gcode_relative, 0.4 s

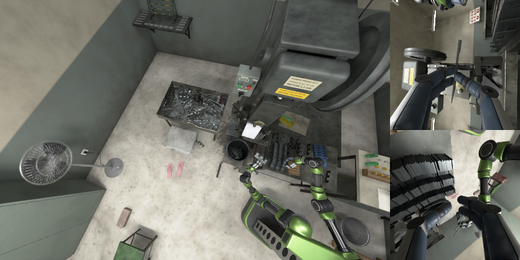R 494 379 836, -58 36 -73, -81 -31 49, 11, tips 0 -15 145, 12 13 146, -12 14 146. L 391 581 823, 91 -11 39, 41 17 -90, 0, tips 0 7 144, 12 -6 146, -12 -6 146. Base. Camera -38 898 2167, 21 27 -94, 61 -79 -9

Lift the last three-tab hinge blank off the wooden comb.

T1 G91 G1 X56.4 Y-46.6 Z-8.7 A-6.7 B-15.8 C6.8 S11.3
T2 G91 G1 X39.8 Y45.0 Z4.7 A-7.1 B11.7 C11.3 S0.0
